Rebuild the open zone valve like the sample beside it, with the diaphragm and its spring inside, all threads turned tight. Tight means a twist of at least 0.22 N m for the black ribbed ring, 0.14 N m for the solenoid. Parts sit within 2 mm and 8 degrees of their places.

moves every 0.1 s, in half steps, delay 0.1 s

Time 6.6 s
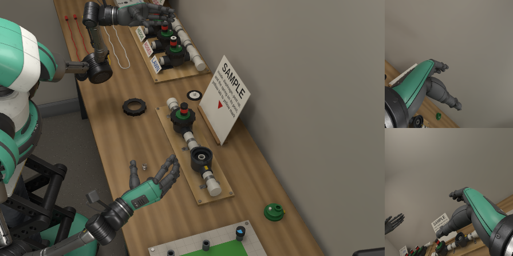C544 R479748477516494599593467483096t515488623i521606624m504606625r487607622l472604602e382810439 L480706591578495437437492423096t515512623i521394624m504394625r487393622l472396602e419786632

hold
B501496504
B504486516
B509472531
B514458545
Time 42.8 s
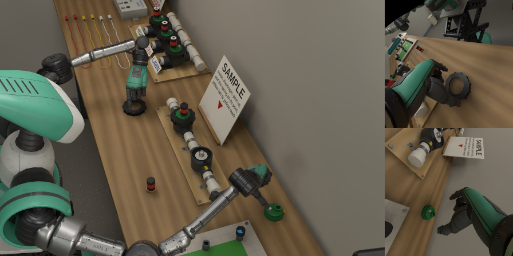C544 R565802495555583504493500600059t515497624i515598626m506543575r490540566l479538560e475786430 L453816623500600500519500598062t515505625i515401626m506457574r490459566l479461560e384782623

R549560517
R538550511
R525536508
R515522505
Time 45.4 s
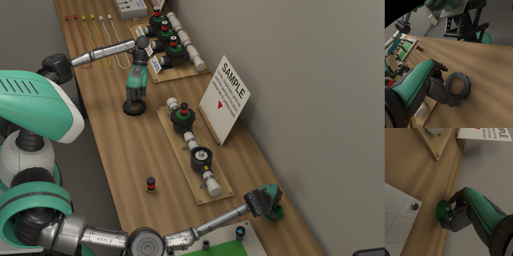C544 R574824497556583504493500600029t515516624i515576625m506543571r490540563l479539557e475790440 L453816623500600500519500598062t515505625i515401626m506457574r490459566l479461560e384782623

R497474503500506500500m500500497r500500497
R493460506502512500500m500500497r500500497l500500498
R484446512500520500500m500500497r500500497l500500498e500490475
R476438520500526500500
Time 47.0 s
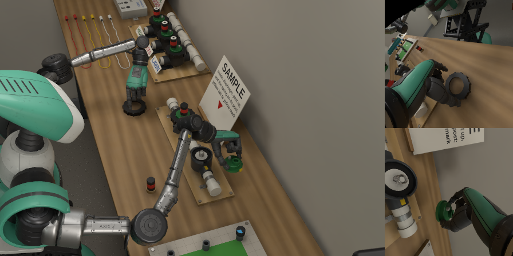C544 R537796528538583459574499568030t515516624i515576625m506545563r490543556l478541551e476784458 L453816623500600500519500598062t515505625i515401626m506457574r490459566l479461560e384782623

R434506557500540500500e481482585
R435510555500538500500e478478579
R444512548500532500500e477468567
R456514537500528500500e480466552
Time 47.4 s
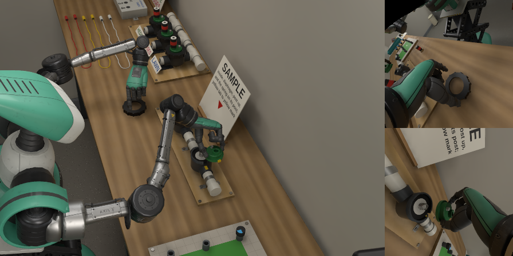C544 R522798539525583450590500544030t515516624i515576625m506545563r490543556l478541551e472779474 L453816624500600500519500598062t515505625i515401626m506457574r490459566l479461560e384782623

R469510526500520500500e485472539
R481510515500512500500e491482523
Re497492511
R498500500
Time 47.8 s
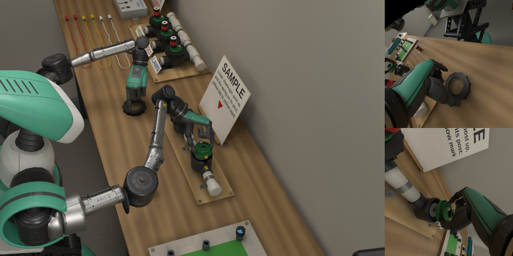C544 R516801544518583447595500532030t515516624i515576625m506545563r490543556l478541551e469774479 L453816624500600500519500598062t515505625i515401626m506457574r490459566l479461560e384782623

hold
hold
hold
R500502502e502492500
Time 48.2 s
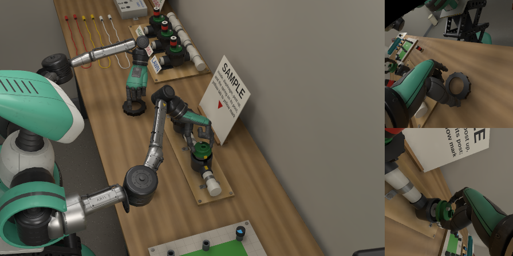C544 R516801544518583447595500532030t515516624i515576625m506545563r490543556l478541551e469775479 L453816623500600500519500598062t515505625i515401626m506457574r490459566l479461560e384782623

R499504502e501490498
R500506500500498500500e503492495
R500508500e502494493
R500512500e501496496
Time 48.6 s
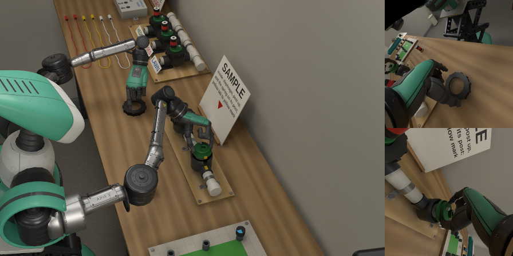C544 R516803545519583447594500533030t515516624i515576625m506545563r490543556l478541551e470773479 L453816623500600500519500598062t515505625i515401626m506457574r490459566l479461560e384782623

R498512500e501496496
R500512500e501496496
R500514500e501496498
R500512500e501496496
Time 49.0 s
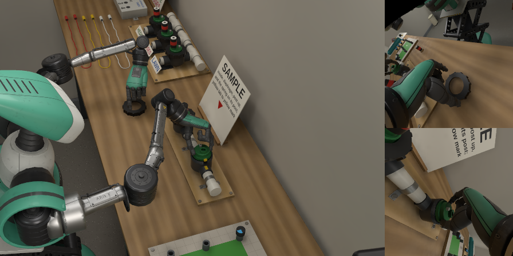C544 R516806545519583447594500533030t515516624i515576625m506545563r490543556l478541551e470772478 L453816623500600500519500598062t515505625i515401626m506457574r490459566l479461560e384782623

R500508498e503494495
R500504498e501492496
R498502500
hold
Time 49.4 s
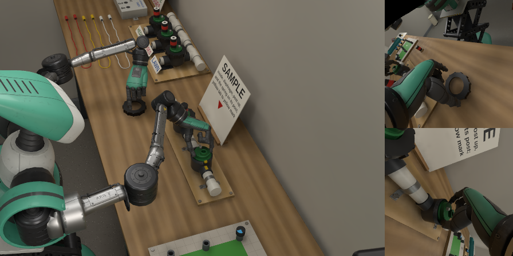C544 R516807545519583447594500533030t515516624i515576625m506545563r490543556l478541551e470771478 L453815624500600500519500598062t515505625i515401626m506457574r490459566l479461560e384781623

hold
hold
hold
Lt500501500i501499500m499500505
Lt500503499i504497499m499498521
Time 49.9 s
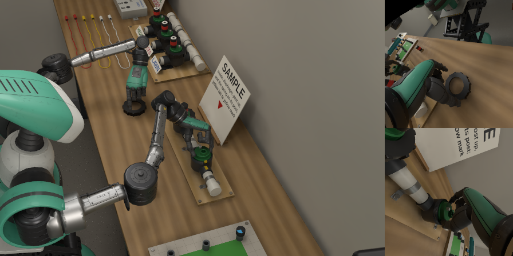C544 R516807545519583447594500533029t514516624i515576625m506545563r490543556l478541551e470771478 L453816623500600500519500598062t515506624i515400626m506457575r490459566l479461560e384782623

Lt500505499i507495499m498476542
Lt500506499i507495499m500445544
Lm501447527
Lm502462507
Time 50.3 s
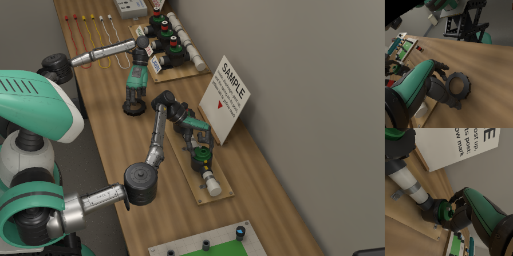C544 R516807545519583447594500533029t514516624i515576625m506545563r490543556l478541551e470771478 L453816623500600500519500598094t515512623i523396625m505410626r490459566l479461560e384782623

Rt504521496 Lm501483500
hold
hold
L500500500500494500500
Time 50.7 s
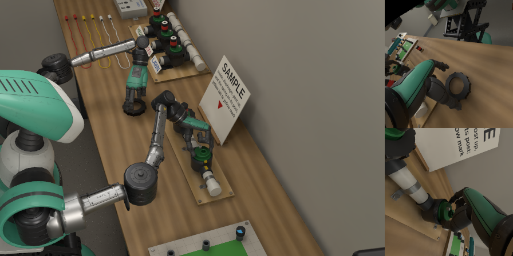C544 R516807545519583447594500533029t514516624i515576625m506545563r490543556l478541551e470771478 L453816623500600500519500598096t515512623i523395624m506394626r490459566l479461560e384782623

L500502500500488500500
L500506500500480500500
L500510500500472500500
L498512500500466500500
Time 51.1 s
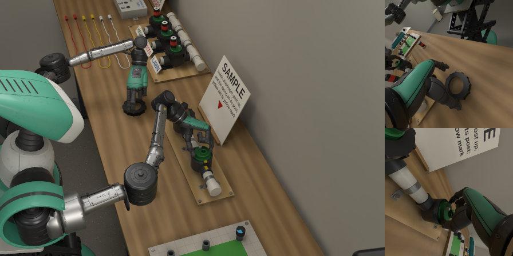C544 R516807545519583447594500533029t514516624i515576625m506545563r490543556l478541551e470771478 L453817624500600500505500600096t515512623i523395624m506394626r490459566l479461560e381781623

L500514498500464500500
L500516500500464500500
L500518500500468500500
L498520500500478500500
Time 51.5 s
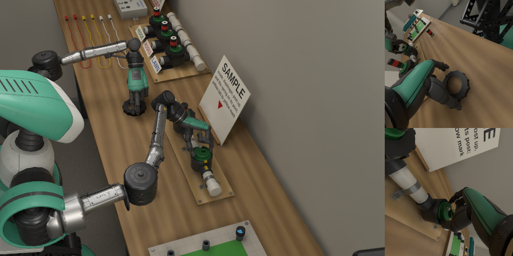C544 R516807545518583447594500533029t514516624i515576625m506545563r490543556l478541551e470771478 L453821624499600501480499598096t515512623i523395624m506394626r490459566l479461560e374779624

L498522500500488498500
L500518500500494498500
L500514500
hold
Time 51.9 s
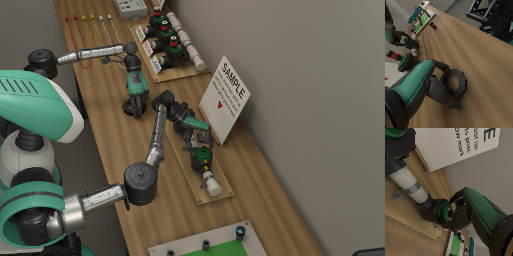C544 R516807545519583447594500533029t514516624i515576625m506545563r490543556l478541551e470771478 L453825624500600500474500596096t515512623i523395624m506394626r490459566l479461560e371778624

hold
hold
Rt502511499i501488499 Lt500490501i501505501m500505499
Rt500499500i500499500
Ri500501500 Lt500492501i500505501
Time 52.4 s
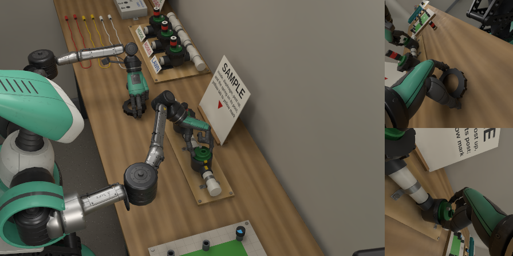C544 R516807545519583447594500533030t514516624i515577625m506545563r490543556l478541551e470771478 L453825624500600500474500597091t515504624i524399625m506398625r490459566l479461560e371778624

Rt500498500i500502500 Lt500493500i500505500m500505500
R500498498t500497500i500502500 Lt500498500i500501500m500506500
R501492498t500496500i500503500e502484500 Li500499500m500506500
R501478498500498500500t501491500i500510500m500499504r500499504l500500502e503470495 Lt500493501i500503501m500503501
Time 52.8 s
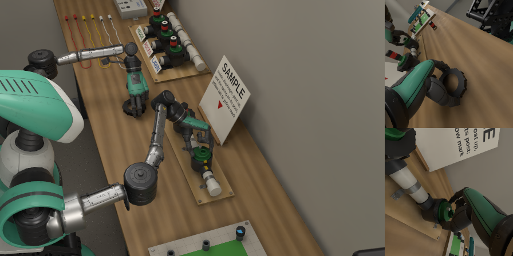C544 R516806545519583447594500534035t514512624i515580625m506545563r490543556l478541551e470770478 L453825624500600500474500597088t515503624i524400625m506401625r490459566l479461560e371778624

R500466498t501487500i500514500m500500506l500499503e501460494 Lt500483501i499508501m500506501r500500497l501499498
R498450492500496500500t501487500i500513500m500500506r500497504l501498506e502456483 L498494499t500474501i499512502m500510501
R496436482502492500500m500500506r500499505e507446470 L500488498t501474500m500512500r500500497l501500497
R492426467502488501500m500499505r500499505l500500503e512440454 L501474496500496500500m500513500r500500497l501500498
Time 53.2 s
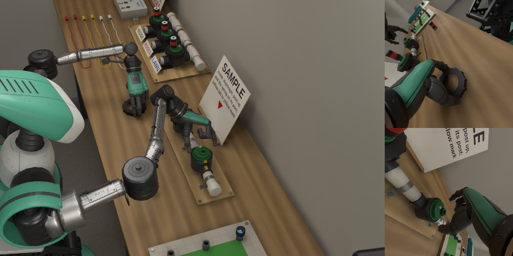C544 R516795542521583449592500538056t515498624i515595625m506544571r490540562l479539557e471760474 L453823624500600500474500596083t515499625i523402626m507400625r490459563l479461557e371778624

R488424451500486502500t500499500m500499504r500500504l500500502 L502460493500492500500m500514500l500500498
R485426436500482502500l500500502 L505442488500488500500r500500497l500500498
R481432422502480501500 L512428483500482500500m499514500l500500498
R480440408502480501500r500500501 L522416472500474500500r500499497l500499498
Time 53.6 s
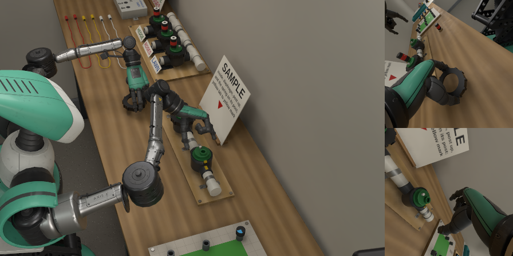C544 R513781531527584453587499549056t515498624i515595625m506543574r490540565l479539559e475752457 L454813622500600500465500594083t515499625i523402626m507400625r490460560l479461554e371776624

R478450400501480504500e505486384 L530412462500468500500
R475460397501480504500e496492382 L540416451500466500500r500499497l500499498
R475466395501480504500 L546424442500466500500
R476472391501478504500 L553434432500464500500e539496501
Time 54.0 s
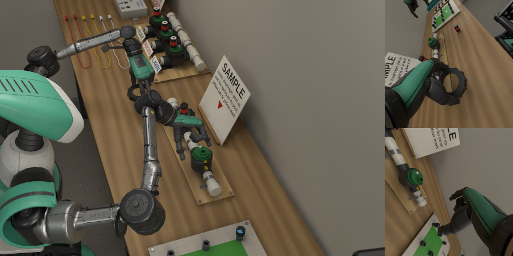C544 R508772509533585459579499562056t515498624i515595625m506543574r490540566l479539559e474751432 L462795612500600500444500583083t515499625i523402626m506400625r490458557l478459552e374775624

R475478389501478504500 L558444426500464500500r500499499l500499499
R475484389500480502500 L563456421500464500500
R475486389500480502500e442522380 L565464419500464500500
R476492393501480504500e431526383 L566474416500464500500t500477500i501511502r500499499
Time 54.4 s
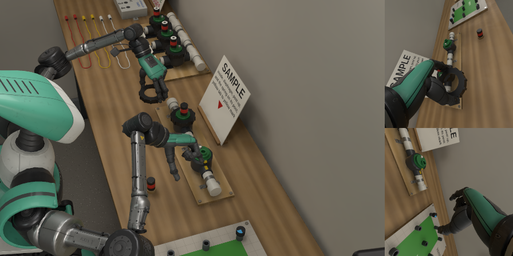C544 R502768483539586466566499575056t515498624i515595625m506543574r490540566l479539559e465755406 L477784593499600500422499562083t515499625i523402626m506400625r490458556l478458551e387776623

R478494398501480504500e426532398 L568480414500464498500
R483500412501484504500 L569492411500464498500
R487500429501488504500 L570498413500464498500
R490502451500492502500 L570506413500464500500
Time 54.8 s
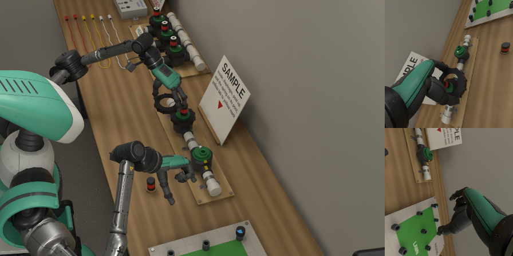C544 R499767468541586471558499581056t515498624i515595625m506543574r490540566l479539559e450761388 L490783577500600500410500543083t514500625i524402626m506400625r490457556l478458551e403776619

R493502471500494502500 L568512416500464500500
R497500486 L568524416502462500500
L567532418502462500500t502476500i500510501
L562540423500466498500
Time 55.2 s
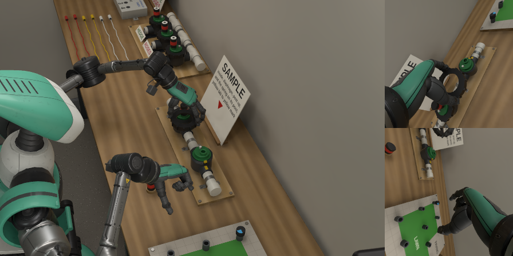C544 R498768464541587472556500583056t515498624i515595625m506543574r490540566l479539559e446763384 L505786559499600500402499517083t514500625i524403626m506401625r490457556l478458551e420775609

L556544433500468498500e554502452
L545542446500472500500
L533536459500478500500
L520528473500486500500
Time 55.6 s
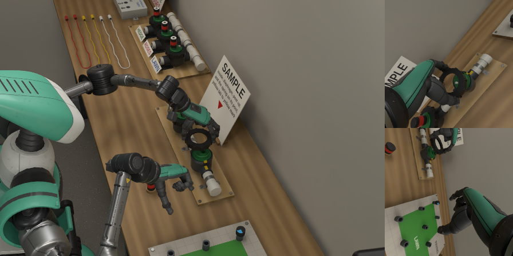C544 R498768464541587472556500583056t515498624i515595625m506543574r490540566l479539559e446763384 L515795546500600500400500497083t515500625i524403626m506401625r490457556l478458551e430776599

L513520485500490500500
hold
L502502500
L500500500
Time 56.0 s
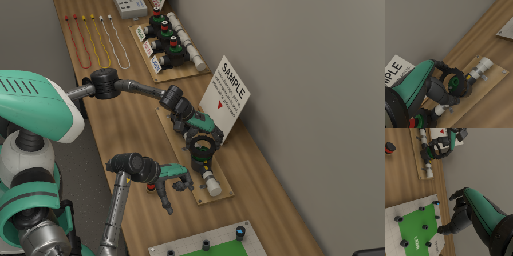C544 R498768464541587472556500583056t515498624i515595625m506543574r490540566l479539559e446763384 L517797544500600500400500493083t515500625i524403626m506401625r490457556l478458551e432777597

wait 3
L498500500
hold
L499504502
L497508503
L497514503t503476500m498514500
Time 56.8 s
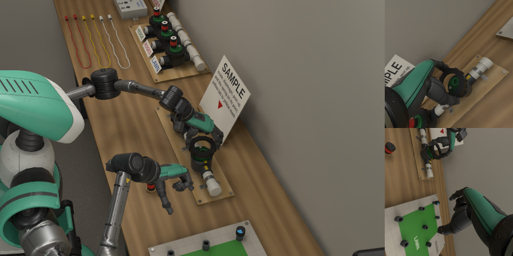C544 R498768464541587472556500583056t515498624i515595625m506543574r490540566l479539559e446763384 L517798544500600500400500493083t515500625i524403626m506401625r490457556l478458551e432777597

L498520500
L500524498
L500522498
L498520500501500498500
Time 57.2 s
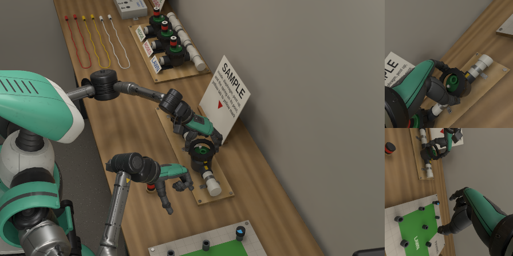C544 R498768464541587472556500583056t515498624i515595625m506543574r490540566l479539559e446763384 L516803544500600500400500493083t516500625i523403626m506401625r490457556l478458551e431780598

L498516500t500476500m499513500
L500510500500500500500
L500506500
hold
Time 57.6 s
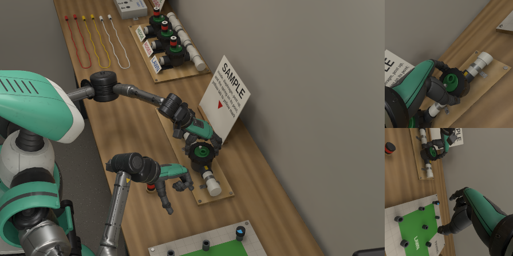C544 R498768464541587472556500583056t515498624i515595625m506543574r490540566l479539559e446763384 L516806544500600500400500493083t516500625i523403626m505401625r490457556l478458551e430781598

L498502500500504500500
L500502500500526500500
L500502500500554500500t499477500i501510502
L498502500500578500500
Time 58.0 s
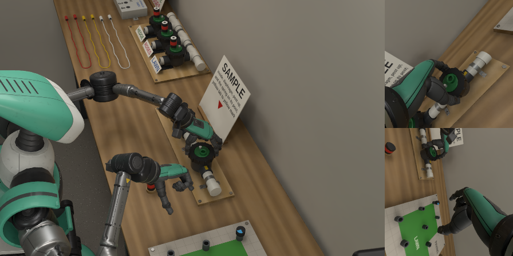C544 R498768464541587472556500583056t515498624i515595625m506543574r490540566l479539559e446763384 L516806544500600500400500506083t516500625i523403626m505401625r490457556l478458551e429782599

L498502500500592500500
L498502500500600500500
L500502500500602500500
L500500500500602500500
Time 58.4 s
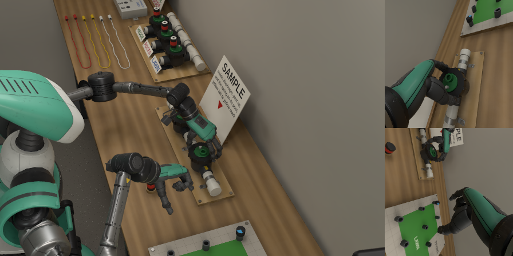C544 R498768464541587472556500583056t515498624i515595625m506543574r490540566l479539559e446763384 L516806545500600501425500566083t514499625i523402626m505400625r490457556l478458551e430783598

L500500500500600500500
L500500500500600500500
L498500500500598500500
L500500500500584500500
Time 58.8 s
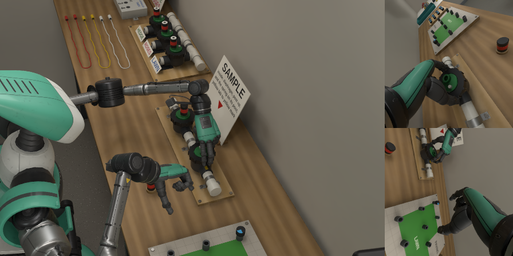C544 R498768464541587472556500583056t515498624i515595625m506543574r490540566l479539559e446763384 L517806545500600500489500599083t514499625i523402626m505400625r490457556l478458551e440778583

L500500500502568500500
L498498500502540500500
hold
L499500502502502500500
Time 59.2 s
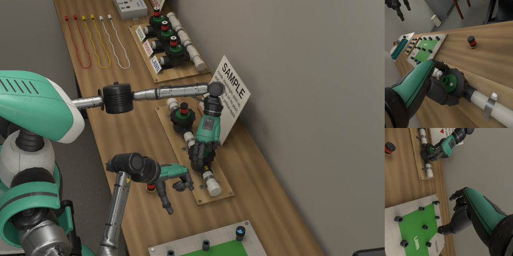C544 R498768464541587472556500583056t515498624i515595625m506543574r490540566l479539559e446763384 L516806544500600500529500596083t513500625i523403626m505401625r490457556l478458551e446770569

Lt503476500m500513500
hold
Lt503481500i501507501m500511500
Lt501493500i500503500m500504500
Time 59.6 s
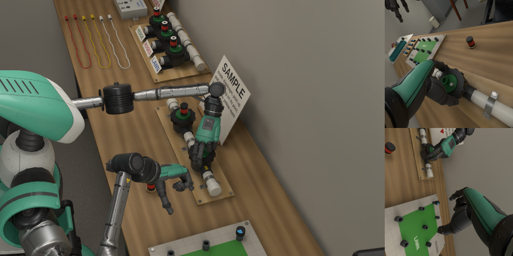C544 R498768464541587472556500583056t515498624i515595625m506543574r490540566l479539559e446763384 L516806544500600500530500595085t512502624i523403626m506400625r490457556l478458551e446770569

Lt500501500i500499500m500499500
Li500498500
L500498502t500501500m500498500
L500486500t500501500i500499500m500498500
L501476498500498500500t501506500i501496499m500495500r500501501l500500501
L501478498500478500500t502509499i501495499r500502504l501502503
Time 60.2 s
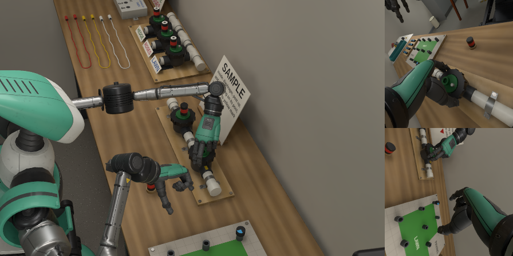C544 R498768464541587472556500583056t515498624i515595625m506543574r490540566l479539559e446763384 L516804544500600500529500596092t512505624i523400626m506397625r490457556l478458551e446769568

L500492500500456500500i501495499l501503504e476534578
L499500504500438500500t502503499r500501507l501502506e460544598
L498502500500418498500r500501505
L498502499500404498500t501501500i500499500r500501504
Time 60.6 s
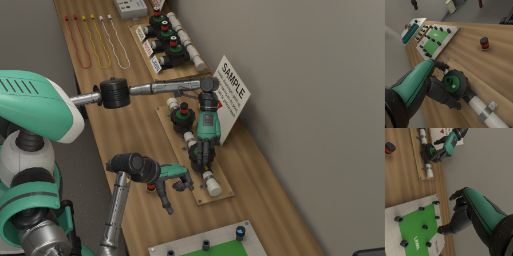C544 R498768464541587472556500583056t515498624i515595625m506543574r490540566l479539559e446763384 L517803544500600501486499599096t514511623i524395624m506394625r490459563l479461557e439777586

L496500499498396499500r500500502l500500502
L498498499498392500500r500500502
L498500499498390500500
L500500498500388498500
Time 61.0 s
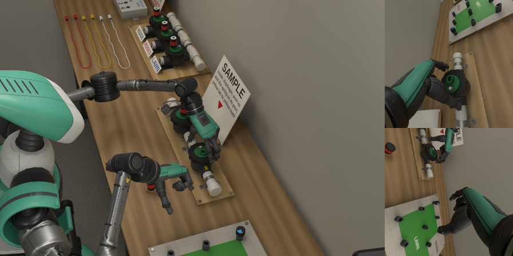C544 R498767464541587472556500583056t515498624i515595625m506543574r490540566l479539559e446763384 L516803544500600501420499560096t515512623i524394624m506394625r490460566l479461559e429781599

L500500498500390498500e498480507
L500498498500390500500
L500500500500388500500
L500500500500388500500
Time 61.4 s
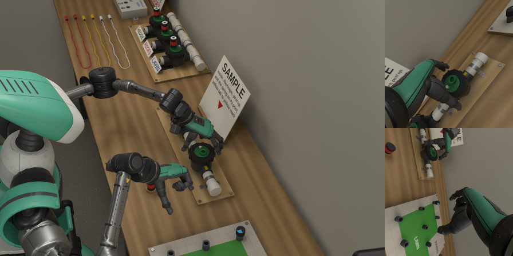C544 R498768464541587472556500583056t515498624i515595625m506543574r490540566l479539559e446763384 L516803544500600500401500484096t515512623i524394624m506394625r490460566l479461559e432777597

L502498500500390500500
L501498498500390500500m501500500e551478420
L500500498502388501500e547454415
L498500500503388503500e542434408
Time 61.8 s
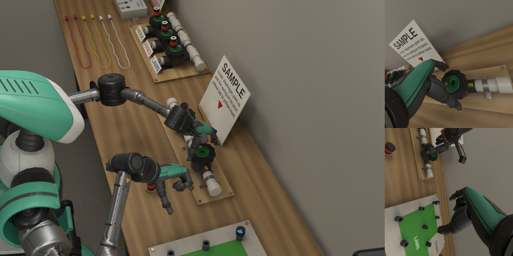C544 R498768464541587472556500583056t515498624i515595625m506543574r490540566l479539559e446763384 L517803544501600499443500418096t515512623i524394624m506394625r490460566l479461559e441772582

L498500500501388504500e531416400
L498498500500394502500e521414392
L499496502502408500500e513436392
L500498502501430498500e507468408
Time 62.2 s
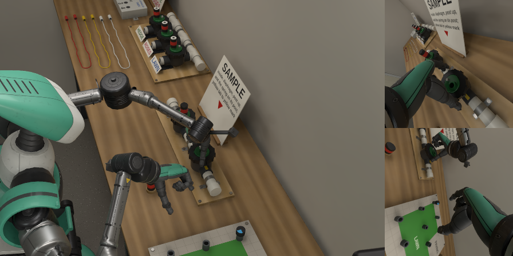C544 R498768464541587472556500583056t515498624i515595625m506543574r490540566l479539559e446763384 L516803544500600500515500401096t515512623i524394624m507394625r490460566l479461559e446756560

L500510500500462498500
L500520500
L498518500
hold
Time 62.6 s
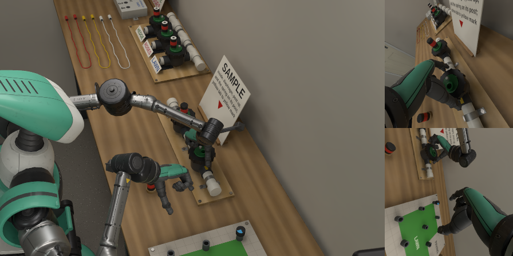C544 R498768464541587472556500583056t515498624i515595625m506543574r490540566l479539559e446762384 L516806544500600500532500405096t515512623i524394624m507394625r490460566l479461559e447757554

hold
hold
hold
L500498500t500496501i500507501m500504500
Li500508501m500505500
